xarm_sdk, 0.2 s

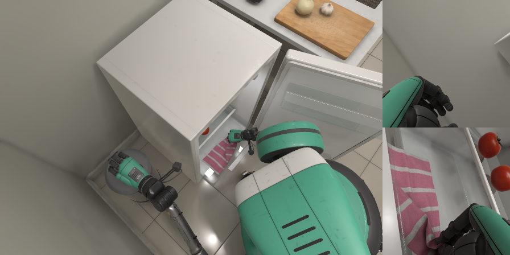R 201 -497 147, -6 -26 -96, 100 -8 -4, 0, tips 14 41 123, 22 50 126, 4 50 125, -13 47 122, -28 49 109. L 691 -209 804, 55 -46 -70, -54 44 -72, 20, tips 15 -29 125, 21 -64 125, 4 -64 125, -12 -65 122, -28 -68 109. Camera 425 42 1637, 2 -40 -92, -100 5 -5
right.set_servo_cartesian([201.5, -497.0, 146.7, -177.6, 15.4, 85.8])
right.set_gripper_position(0)
right.move_thumb(13.8, 41.4, 123.1)
right.move_index(22.1, 50.2, 125.7)
right.move_middle(3.9, 50.1, 125.2)
right.move_ring(-12.5, 47.2, 122.0)
right.move_little(-27.8, 49.4, 109.2)
left.set_servo_cartesian([691.3, -209.2, 803.8, -134.1, -0.3, -129.5])
left.set_gripper_position(174)
left.move_thumb(15.2, -29.5, 124.5)
left.move_index(21.1, -64.0, 125.3)
left.move_middle(4.1, -64.3, 125.3)
left.move_ring(-12.5, -64.9, 121.6)
left.move_little(-28.1, -67.5, 108.8)

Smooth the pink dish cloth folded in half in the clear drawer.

right.set_servo_cartesian([199.1, -497.6, 144.5, -176.7, 15.6, 85.8])
right.move_thumb(21.5, 80.3, 98.4)
right.move_index(17.6, 23.3, 110.7)
right.move_middle(5.1, 37.5, 118.0)
right.move_ring(-12.5, 47.1, 122.0)
right.move_little(-27.8, 49.3, 109.2)
left.set_servo_cartesian([691.3, -209.0, 803.9, -134.1, -0.3, -129.6])
left.set_gripper_position(180)
left.move_thumb(15.0, -28.8, 124.4)
left.move_index(21.1, -64.2, 125.4)
left.move_middle(4.1, -64.0, 125.8)
left.move_ring(-12.5, -65.0, 121.6)
left.move_little(-28.0, -67.7, 108.8)
